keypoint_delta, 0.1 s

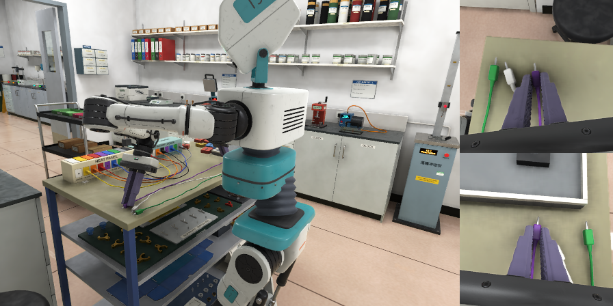R 6 454 1447, 31 87 39, 78 0 -63, 12. L -338 454 899, -18 87 -47, -93 0 36, 14. Base. Camera 471, 1 28 96, 100 -4 0

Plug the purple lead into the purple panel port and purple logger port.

R500502501509501491491501506 L499502500514500495487500505 B500500500
